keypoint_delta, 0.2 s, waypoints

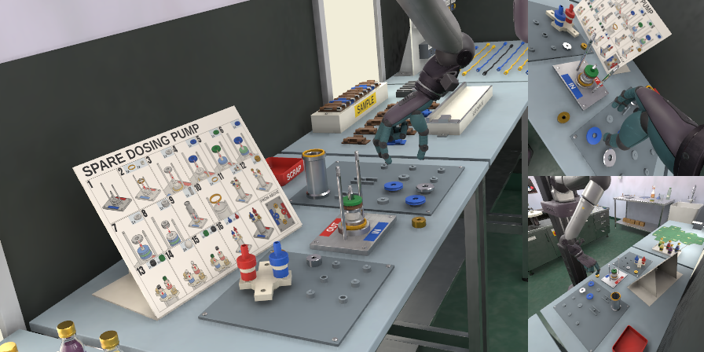R 240 442 1305, 0 100 3, -99 0 10, 53, tips 15 13 124, 24 80 126, 7 81 125, -10 40 66, -21 39 60. Base. Camera 1369, -4 32 95, 99 13 0

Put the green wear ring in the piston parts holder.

R467450477495501509503501488t500500500i500501500m500500500r500500500l500500500 B499500500
